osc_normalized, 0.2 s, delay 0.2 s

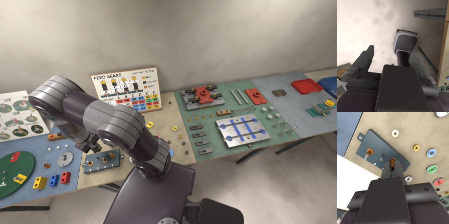R 414 -198 120, 0 -1 -100, -15 -99 1, 12. L 357 284 237, 0 0 -100, 0 -100 0, 94. Base. Head -72 54. Camera -36 -69 826, 18 -55 -81, -95 -30 0

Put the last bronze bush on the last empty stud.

[0.003, 0.013, -0.009, 0.000, 0.000, 0.000, 1.00, 0.000, 0.000, 0.000, 0.000, 0.000, 0.000, -1.00, 0.000, 0.000, 0.000, 0.000, 0.000]
